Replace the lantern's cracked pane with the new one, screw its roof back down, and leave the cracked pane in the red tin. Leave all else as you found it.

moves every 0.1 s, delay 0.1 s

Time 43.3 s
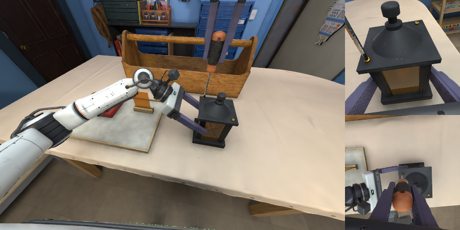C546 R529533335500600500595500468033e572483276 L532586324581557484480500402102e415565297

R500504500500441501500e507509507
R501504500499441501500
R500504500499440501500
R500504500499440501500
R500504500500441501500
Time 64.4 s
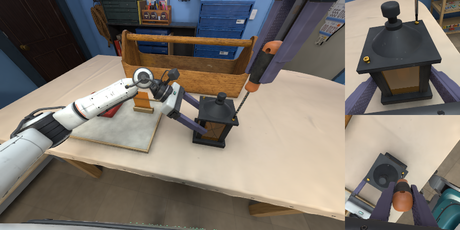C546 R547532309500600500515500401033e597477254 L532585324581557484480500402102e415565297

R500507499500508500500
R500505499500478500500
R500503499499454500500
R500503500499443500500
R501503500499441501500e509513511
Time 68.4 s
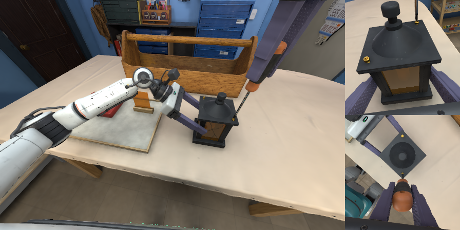C546 R547532309500600500595500532033e597477254 L532585324581557484480500402102e415565297

R500500499500558500500e499499500
R500500500500558500500e499500500
R499499500500558500500e499499500
R499500500500558500500e499499500
R500500499500558500500e500500501
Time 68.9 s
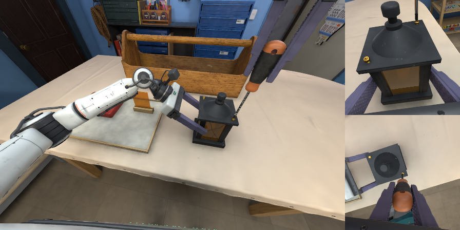C546 R547532309500600500564500423033e597477254 L532585324581557484480500402102e415565297

R500500499500558500500e500501501
R500499500500554500500
R500499500500534500500e497497498
R500499500500513500500
hold
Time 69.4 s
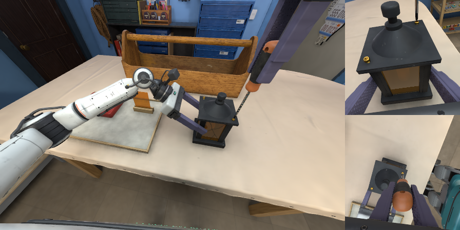C546 R547532309500600500495500400033e597476254 L532585324581557484480500402102e415565297

hold
R499504499
R499507499500496500500
R500505499500476500500
R501503499500454500500
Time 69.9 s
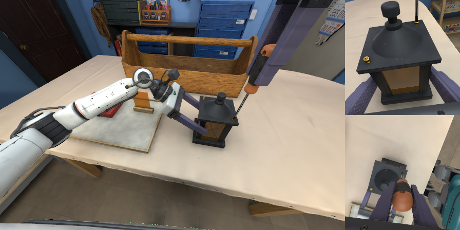C546 R547533309500600500501500400033e597477254 L532585324581557484480500402102e415565297

R501503499500443500500
R501503500499441500500e509514512
R501503500500441500500
R501503500500441500500
R501503500500441501500
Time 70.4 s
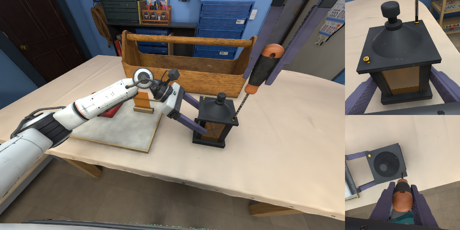C546 R547533309501600500587500451033e601483260 L532585324581557484480500402102e415565297

R501503500500441501500e506513510
R500503500500441501500
R500503500500441500500
R500503501500441501500e502507504
R500503501500441501500e502502500
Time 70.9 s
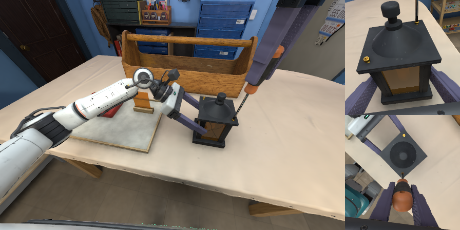C546 R547533309501600500577500564033e604490266 L532585324581557484480500402102e415565297

R500503500500441501500e502501500
R499503500500441501500e502501500
R499503500500441501500e501503501
R499503500499441501500e501501500
R499503500499441501500e501502501
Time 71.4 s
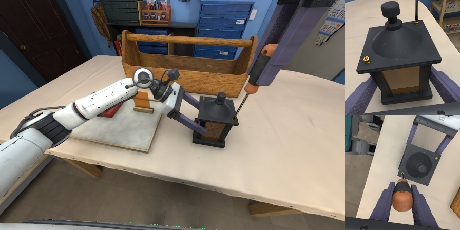C546 R547533309501600500479500598033e603490266 L532585324581557484480500402102e415565297

R499503500499441501500e501501500
R499503500499441501500e501502500
R499503500499441501500e501502502
R499503499500441500500e501501501
R499502499500445500500e501501501
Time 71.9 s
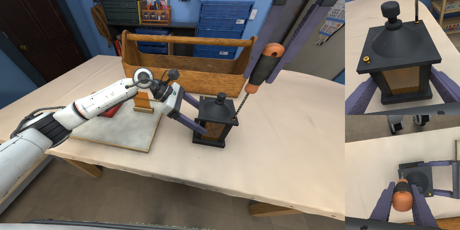C546 R547533309500600500407500536033e603491266 L532585324581557484480500402102e415565297

R499499499499465500500
R500495499499491501500e497493495
R500494499500522501500e495485488
R500496499500545500500e495484487
R500499499500555499500e495486488
